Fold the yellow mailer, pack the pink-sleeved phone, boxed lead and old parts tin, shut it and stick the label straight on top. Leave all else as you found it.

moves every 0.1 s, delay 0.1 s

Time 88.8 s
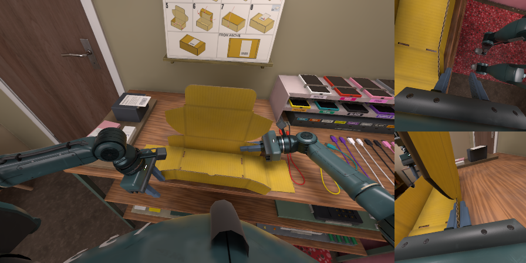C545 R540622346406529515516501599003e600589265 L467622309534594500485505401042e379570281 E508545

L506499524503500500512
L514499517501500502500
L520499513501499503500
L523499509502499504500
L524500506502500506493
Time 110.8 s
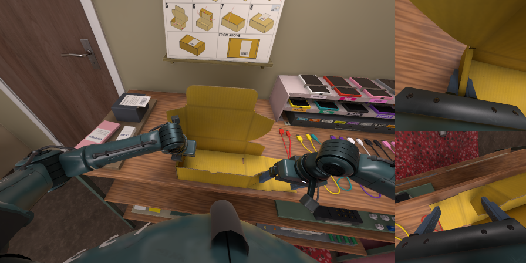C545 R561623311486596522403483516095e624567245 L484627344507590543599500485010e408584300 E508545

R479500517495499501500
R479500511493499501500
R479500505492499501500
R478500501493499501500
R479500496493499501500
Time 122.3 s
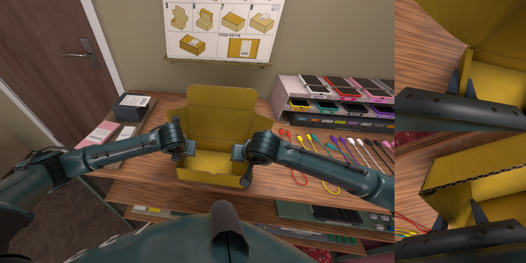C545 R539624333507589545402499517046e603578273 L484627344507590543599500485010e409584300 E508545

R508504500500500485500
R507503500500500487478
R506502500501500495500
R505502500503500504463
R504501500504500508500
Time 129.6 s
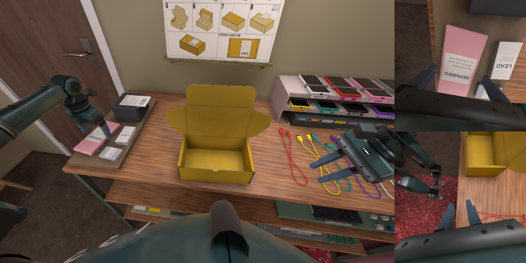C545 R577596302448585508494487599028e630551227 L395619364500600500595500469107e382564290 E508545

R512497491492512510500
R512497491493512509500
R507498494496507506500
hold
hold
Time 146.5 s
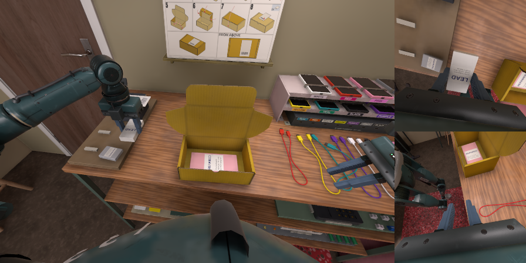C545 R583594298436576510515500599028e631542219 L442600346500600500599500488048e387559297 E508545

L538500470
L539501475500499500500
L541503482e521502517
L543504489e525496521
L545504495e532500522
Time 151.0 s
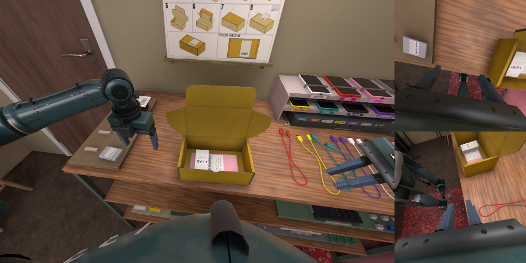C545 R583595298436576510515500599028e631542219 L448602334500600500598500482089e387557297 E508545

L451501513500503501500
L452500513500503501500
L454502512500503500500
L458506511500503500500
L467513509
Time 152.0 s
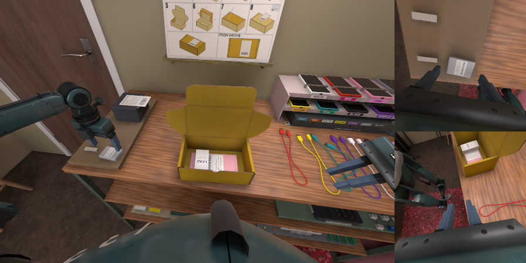C545 R583595298436576510515500599028e631542219 L414617343500600499597500475089e374554281 E508545

L501502500
hold
hold
L501507500
L501515500
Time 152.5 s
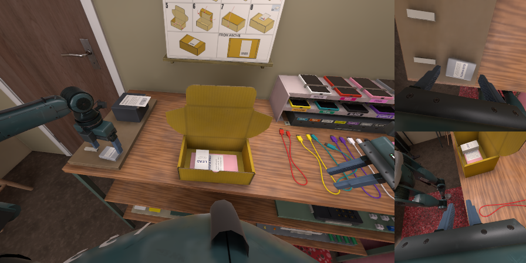C545 R583595298436576510515500599028e631542219 L414619343500600500597500475089e374555281 E508545

L502518500
L502515500
L501509499
hold
hold
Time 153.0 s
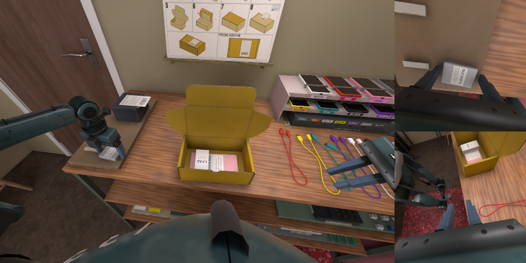C545 R583595298436576510515500599028e631542219 L415626343500600500597500475089e375557282 E508545

hold
L500500500500500500497
L500500500500500500496
hold
L500500500500500500497
hold
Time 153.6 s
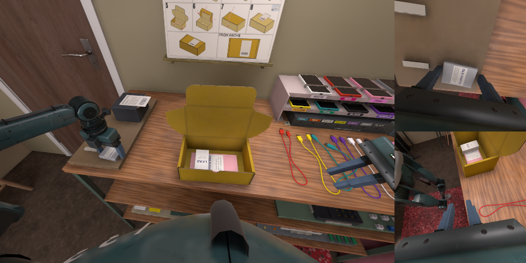C545 R583595298436576510515500599028e631542219 L415626343500600500597500475082e375557282 E508545

L500500500500500500497
hold
L500500500500500500497
hold
L500500500500500500497
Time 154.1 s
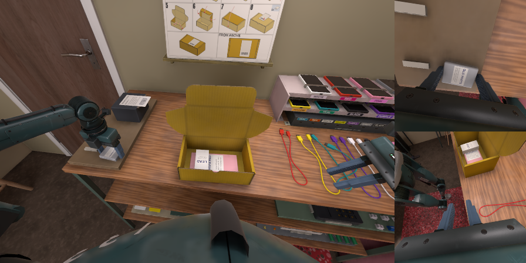C545 R583595298436576510515500599028e631542219 L415626343500600500597500475076e375557282 E508545

hold
L500500500500500500497
hold
hold
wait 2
L500488500
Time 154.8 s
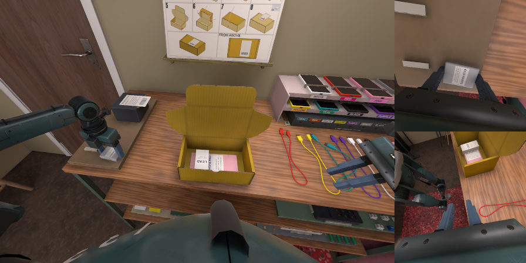C545 R583595298436576510515500599028e631542219 L415626343500600500597500475072e375557282 E508545

L499467500
L500452501
L502449500
L510458497e499489502
L523473493500498500500e502493506
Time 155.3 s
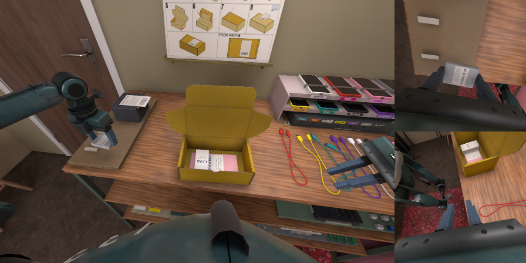C545 R583595298436576510515500599028e631542219 L415606343500600500597500475072e373553281 E508545

L536486489500497500500e507500512
L545495486500497500500e511505517
L549499486500496500500e515507521
L550500485500496499500
L550501486500496499500
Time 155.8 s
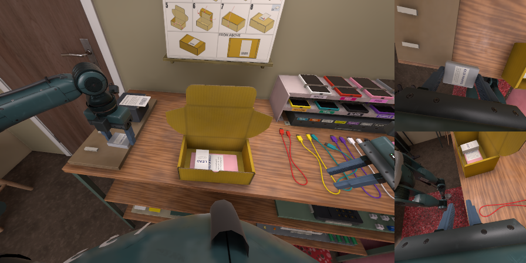C545 R583595298436576510515500599028e631542219 L437600336500600500598501481072e378553289 E508545

L550501488499496500500
L550501491499497500500
L551502493500498499500
L551503496500498499500
L551503499e540505526
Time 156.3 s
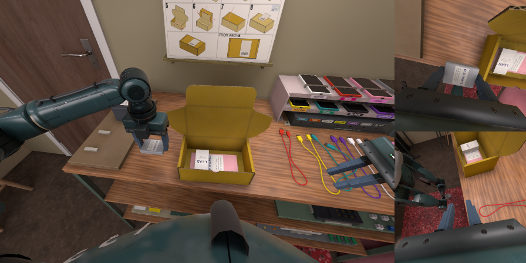C545 R583595298436576510515500599028e631542219 L465601330500600500599500486072e394559303 E508545

L551503501500499500500
L551504502501499500500
L551504503501499500500
L551504503500499499500
L552504503500499499500
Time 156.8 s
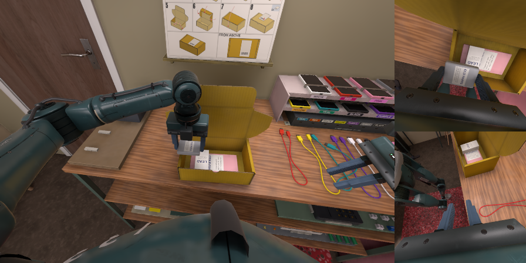C545 R583595298436576510515500599028e631542219 L493603331499600500599501489072e419561315 E508545

L551504503500499500500
L551504503501499500500
L551504503501499499500e548495501
L540503502
L518501501
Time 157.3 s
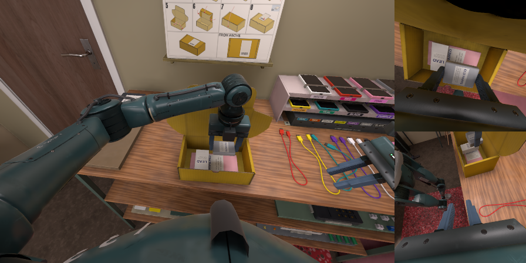C545 R583595298436576510515500599028e631542219 L521606332500600500600500491072e447561318 E508545

hold
L499500501
L500500500
L500509500
L500525500
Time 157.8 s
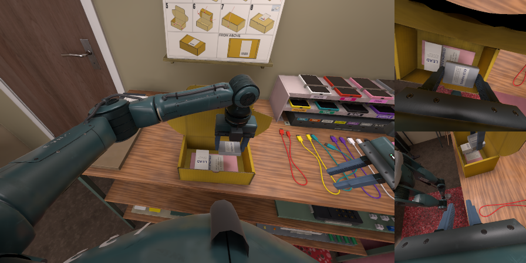C545 R583595298436576510515500599028e631542219 L524606332500600500600500491072e451561318 E508545

L500537500
L500540500
L500532500
L500519500
L500510500
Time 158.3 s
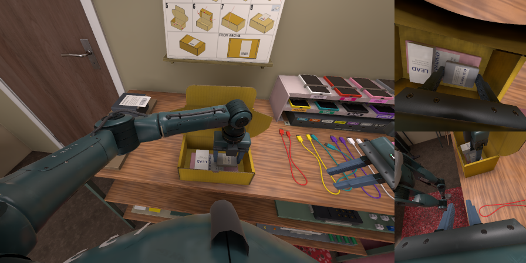C545 R583595298436576510515500599028e631542219 L524624332500600500600500491072e451569315 E508545

L500507500
L500506500
hold
L500500500500500500511
hold
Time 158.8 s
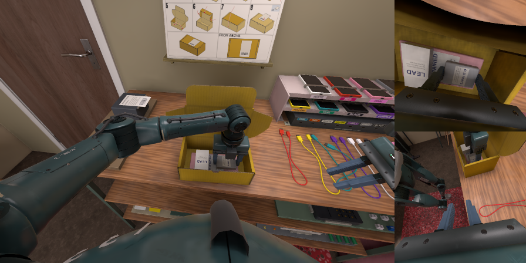C545 R583595298436576510515500599028e631542219 L524627332500600500600500491072e451571314 E508545

hold
hold
L500489500
L500470500e499484507
L500456500
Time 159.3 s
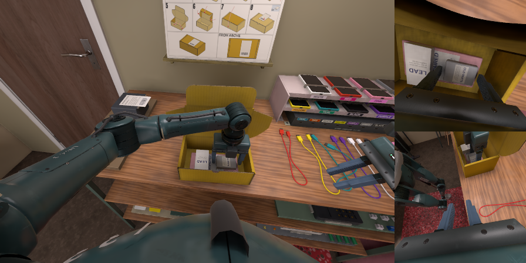C545 R583595298436576510515500599028e631542219 L524623332500600500600500491083e451570314 E508545

L500452500
L500463500
L500483500
hold
hold
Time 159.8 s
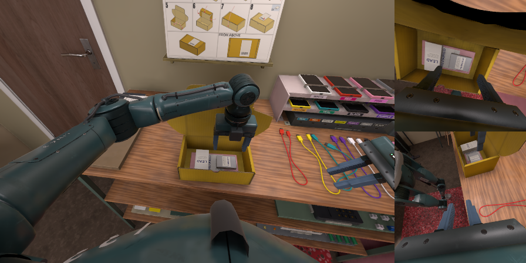C545 R583594298436576510515500599028e631542219 L524605332500600500600500491083e451561318 E508545

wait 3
L501501499
hold
L500501500
hold
hold
L491499503503506497460
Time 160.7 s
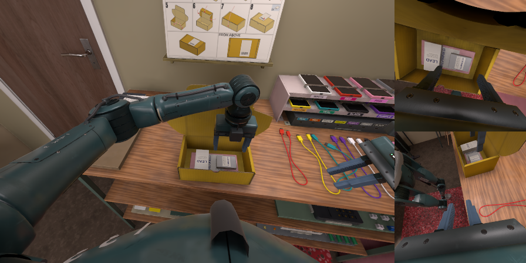C545 R583594298436576510515500599028e631542219 L524606332500600500600500491083e451561318 E508545

L482498505506513493460
L477498506507515492460
L478498506507515492460
L479498506506515492460
L479498505506514492465
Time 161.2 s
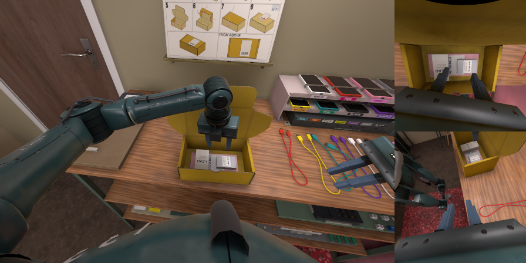C545 R583594298436576510515500599028e631542219 L514605335514598510594489467047e436563318 E508545

L479498505507514492500
L479497506507515492500
L479498505507515492500e461500487
L479498505507515492500
L479498505506514492500
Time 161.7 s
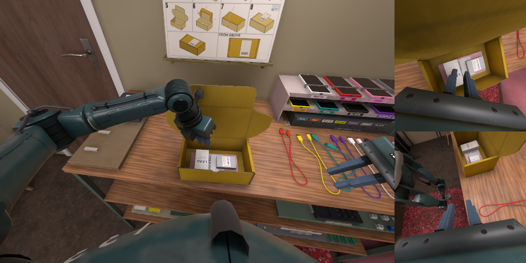C545 R583595298436576510515500599028e631542219 L502604338533593516578482440017e414564313 E508545

R497501501 L479497504506514492500
R481503505 L479497504507515492500
R465506509 L478497505507515492500
R457507512500499500500 L478498504507515492500
R456507512500498500500 L479497504507515492500
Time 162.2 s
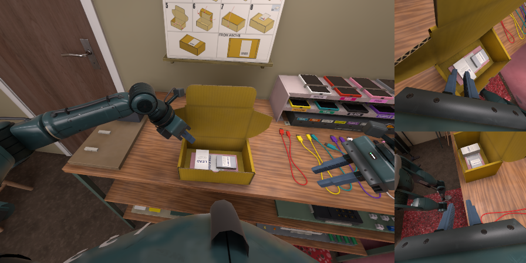C545 R573597300436576510515500599028e631547222 L490602340552584515555480419017e396564303 E508545

R456507512 L479498504507515492500
R456508512500499500500e491525532 L478497504507514492500
R456508511500499500500 L478497503507515492500
R457507511500498500500 L478497503507515492500
R457507512 L478498503507515492500
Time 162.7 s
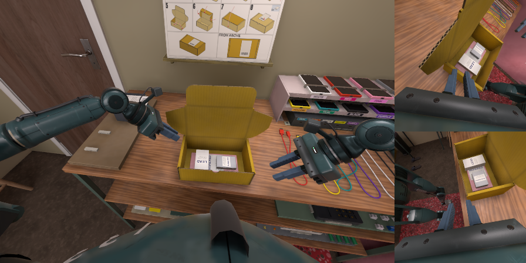C545 R548601307436576508512500599028e627563240 L479600342568573508528485405017e384564292 E508545

R457508512501499500500 L478498504507515492500
R458509511 L480498504507515492500
R461510510500499500500 L482498505507515492500
R473514508 L484498510506513492500
R485519505 L487498516505511492500
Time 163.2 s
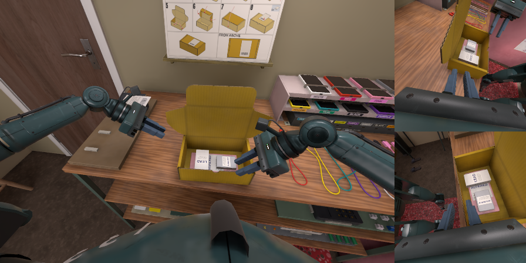C545 R526606314436576506509500600028e616575258 L467599345579561497499496400017e380565286 E508545

R494523501 L492499529503507493500
R499523500501500500486 L498500539501503494500
R501514500 L508500537500500496500e526505526
R501505500500500500474 L517500527500499497500
L525499512
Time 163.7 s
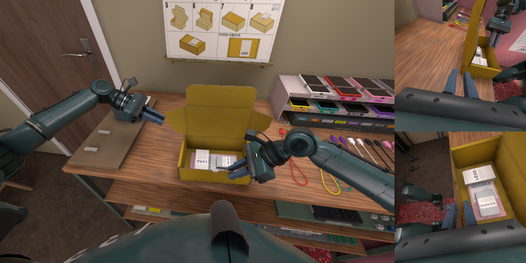C545 R524616315436577506510500600013e612579259 L467598362586551492490500400017e391569296 E508545

L529500499500500500515
L519500486
L507500478500499500525
L506500479
L513500482500500500524
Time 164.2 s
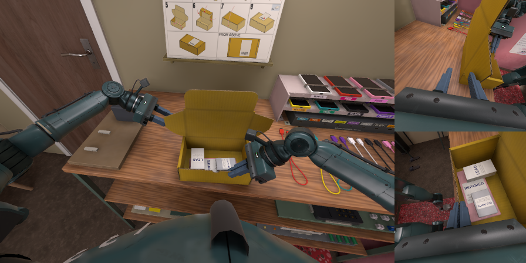C545 R524616314436577506509500600003e612580259 L476598357586550492491500400043e393571297 E508545

L522500485e500500499
L526500487e504500503
L531499489500500499494e508503506
L533499491500500499481
L524499497
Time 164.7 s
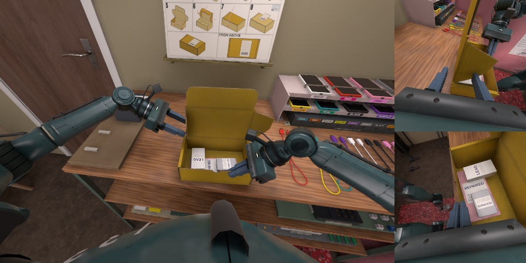C545 R524616315436577507510500599003e612579258 L489598350586550492491500400052e393572297 E508545

L511500503500500500483
L504500506
L504500505500500500490
L504500505500500500483
L503501505
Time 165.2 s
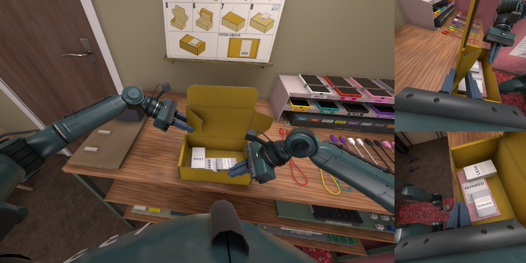C545 R524616315436577507511500599003e612580258 L494598351586550492491500400022e398573300 E508545

hold
L501501501500500500497
L500500500500500500493
L500500500500500500494
L501500500
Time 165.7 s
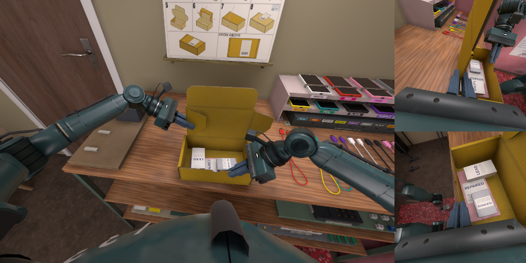C545 R524616315436577507510500599003e612580258 L495598352586550491490500400007e399573301 E508545

hold
hold
hold
R499499500500499500511
hold
hold
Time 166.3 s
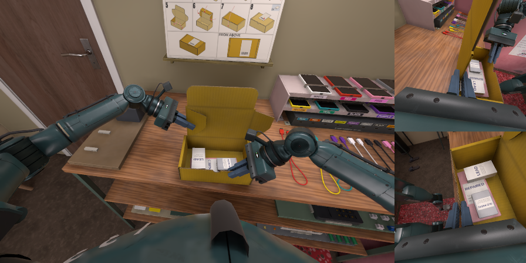C545 R524615315436576506509500600011e612580258 L495598352586550491490500401006e399573301 E508545

R500500501
R505490500500500500506
R514473500
R523467504500500501497
R529472511500500504500
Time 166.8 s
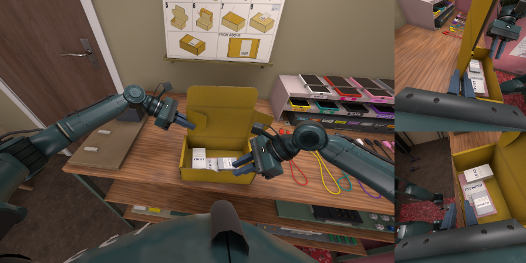C545 R528608315436576506509500600020e614577258 L495598352586550492490500400006e399573301 E508545

R534480517500500507500
R537484521501500508500
R538485522501500508500
R539486522500500507500
R538486522500500507500
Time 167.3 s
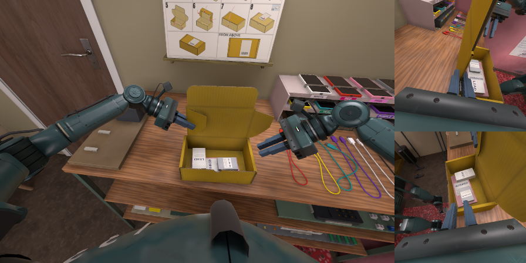C545 R548597325426567507509500600017e619571253 L495598353586550492490500400006e399574301 E508545

R537486524501500508500
R533488527501500508500
R526491531500500507500e491496521
R518494537500500506500
R511497543501500505500
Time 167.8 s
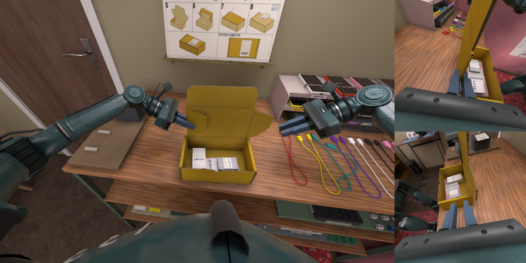C545 R566591339417556508509500600017e617570259 L495598353586550492490500400006e399573301 E508545

R501499540501501504500
R491500530500501503500
R481501519500500502500
R473501508
R475501495500501500515
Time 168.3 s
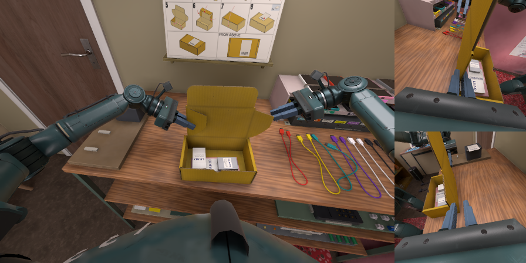C545 R562590355413550508509500600017e606568276 L495598352586550492490500400006e399573301 E508545

R486500483
R491500479500500500526
R487500482
R480500486500500500525
R476500489500500500500
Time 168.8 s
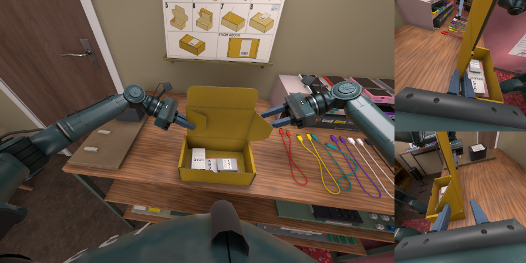C545 R553590348414550508510500600050e609573270 L495598352586550490489500401006e399573301 E508545

R472500492
R466500496500499500494
R470500499500500500481
R484500503
R495500505500500500480
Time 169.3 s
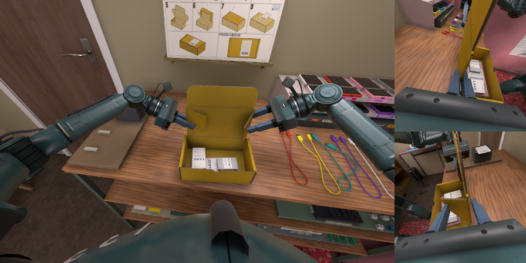C545 R538590345414550508510500600047e607575270 L495598353586550491490500400006e399573301 E508545

R498500507
R497500506500500501478 L501500500500500500510
R497500505 L500500499
R498500504500500500490 L500500498500500500524
R499500502500500499493 L500500498
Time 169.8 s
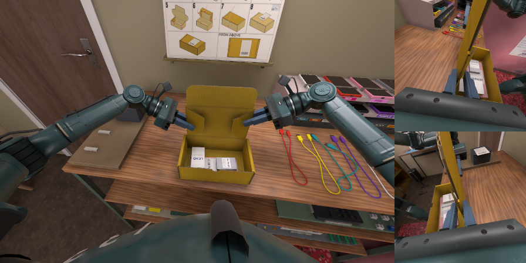C545 R537590348414550508510500600014e605575273 L495598352586550491490500400021e399573301 E508545

R500500500500500500493 L499500496500499500525
R500500500 L497500493
L487501495500500500523
L473501502
L465496507500500500471
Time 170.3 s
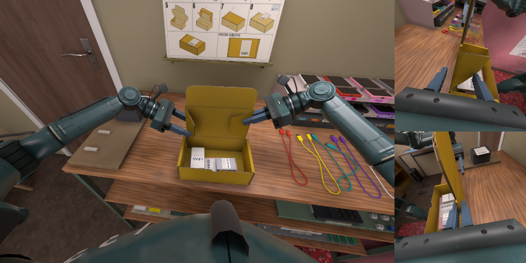C545 R537590349414550508509500600007e604575273 L490598350586550492491500400064e396573298 E508545

L465487509500500501500e487487495
L478479515500500505500
L497473524501500509500
L512471527501500512500
L517471526501500513500
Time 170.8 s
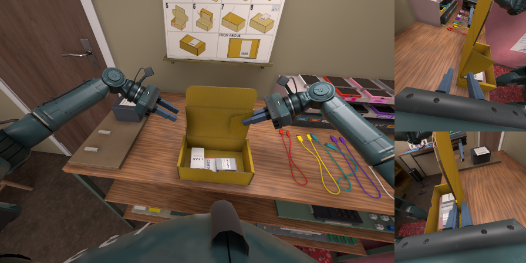C545 R537590349414550508509500600007e604575273 L480588359581558493491500400030e393567300 E508545

L522473521501500511487
L529475512501500509500
L536478504501500509500
L539479499501500508500e530477518
L541480497501499508500
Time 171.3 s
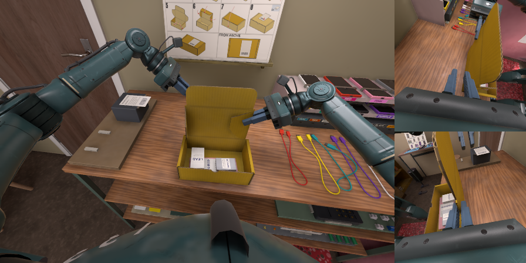C545 R537590349414550508509500600007e604575273 L496574366568573493490500400017e410555314 E508545

L541480496501499508500
L542482495501500507500
L542484495501500506500
L543491493501500505500
L544500491
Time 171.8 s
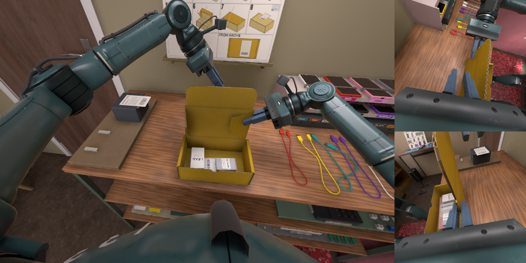C545 R537590349414550508509500600007e604575273 L519565363558581495491500400017e430544320 E508545

L535505492e525496502
L516504496
hold
L499500501
hold
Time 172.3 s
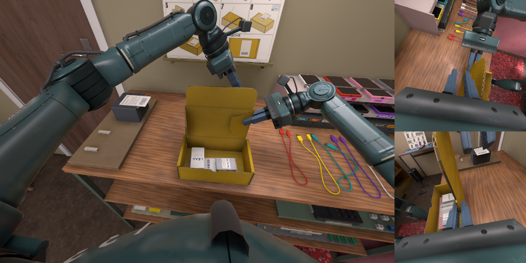C545 R537590349414550508509500600007e604575273 L530566361557582495491500400017e441541321 E508545

hold
L499497486500501500514
L498495473500502500529
L498500472
L498507477499500500524
